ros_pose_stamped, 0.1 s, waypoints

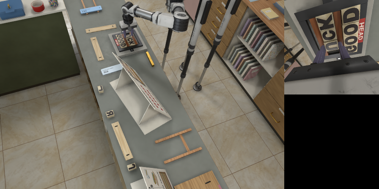R 595 3 55, 0 0 -100, 100 -6 0, 41. Base. Camera 1071 1142 1212, -26 -47 -84, -91 42 4
pose: {position: {x: 0.5949, y: 0.0028, z: 0.0555}, orientation: {x: 0.727, y: 0.686, z: -0.002, w: 0.000}}
gripper: {position: 0.0414}
base: {forward: 0.0000, left: 0.0000, turn_left: 0.000}

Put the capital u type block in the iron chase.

pose: {position: {x: 0.5948, y: 0.0042, z: 0.0515}, orientation: {x: 0.728, y: 0.686, z: -0.004, w: 0.003}}
gripper: {position: 0.0354}
base: {forward: 0.0000, left: 0.0001, turn_left: 0.000}
